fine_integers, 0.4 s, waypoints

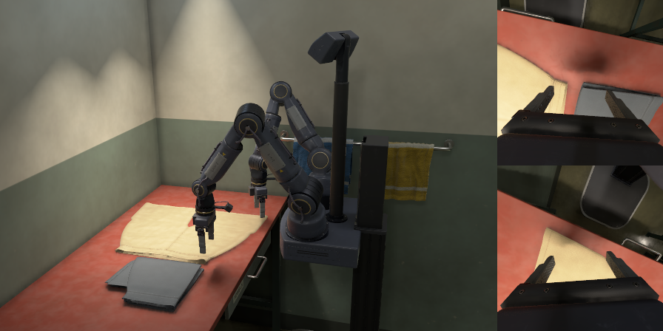R 322 -156 899, 0 0 -100, -47 88 0, 100. L 410 262 935, -1 0 -100, -8 100 0, 100. Base. Camera -191 1757 1768, 27 -91 -32, -96 -28 -2
32198,-15571,89916,7601,-30425,47,9999,41047,26226,93532,1272,-31329,24,10001,0,0,0

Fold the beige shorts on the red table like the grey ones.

32128,-16754,89619,10306,-29590,47,9227,41438,25248,92753,-3048,-31232,49,9182,-6,-21,-2
